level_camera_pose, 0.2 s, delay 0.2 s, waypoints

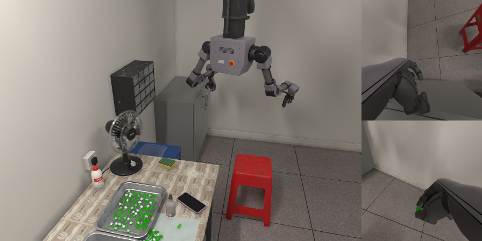R 942 1013 2315, -23 97 -4, 34 12 93, 8, tips 15 34 125, 21 57 126, 5 55 126, -12 42 58, -28 39 52. L 260 933 2547, -53 84 -14, -79 -54 -28, 18, tips 16 -24 108, 23 -69 110, 5 -44 74, -11 -40 66, -27 -38 60. Base. Camera 1797, -1 45 90, 100 2 0
R736753829477597496534512593008t500500500i500500500m500500500r500500500l500500500 L565733887447584486421446472018t500500500i500500500m500500500r500500500l500500500 B500500500

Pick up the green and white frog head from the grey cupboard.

R724755834477597504508498600000t502509497i499494498m500498499r500499501 L561733890446584497416446494018t500500499i500500499m500500499
